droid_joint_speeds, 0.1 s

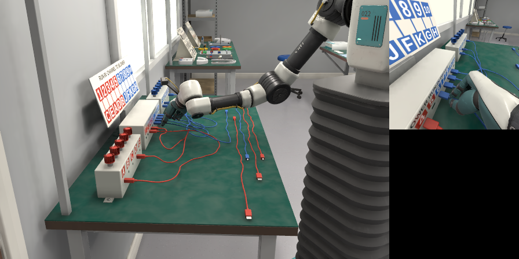R joints 19 24 66 -26 -75 130, 483 -573 45, 49 -28 -83, -50 -87 0, 0, tips 12 38 124, 17 52 126, 6 44 69, -10 40 61, -21 40 55. Torso joints 387. Base. Camera 953 680 507, -41 -84 -35, -90 44 -1

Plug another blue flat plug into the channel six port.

[0.00, 0.00, 0.00, 0.00, 0.00, 0.00, 0.90, 0.000, 0.000, 0.000, -0.004, 0.020, -0.011, 0.000, -0.013, 0.020, 0.000, 0.000, 0.000, 0.000, 0.000, 0.000, 0.000, 0.000, 0.000, 0.00]
